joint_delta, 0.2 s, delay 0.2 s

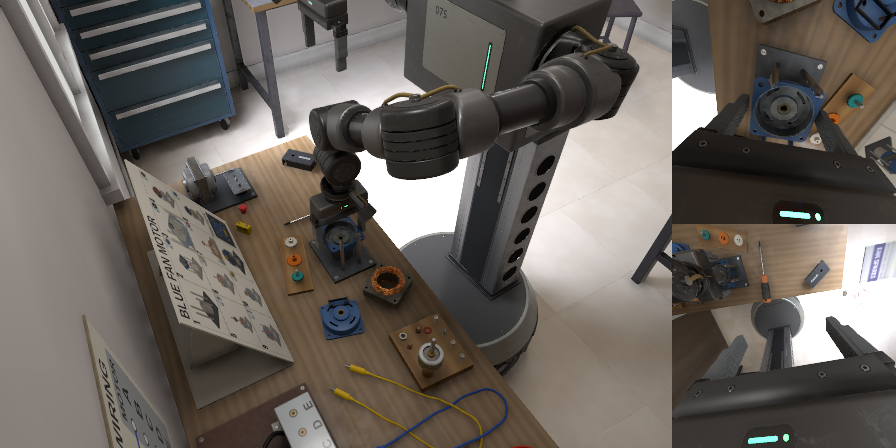R joints 155 21 -120 129 -48 45 -161, 356 -150 375, 0 0 -100, 0 -100 0, 110. L joints 100 4 -116 104 -63 3 95, 458 46 69, 1 0 -100, 100 -8 1, 92. Torso joints 700. Base. Camera 819 681 895, -33 -59 -74, -85 53 -5

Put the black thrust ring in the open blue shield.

R500500500501500500501500 L511503508508494508505500 B500500500
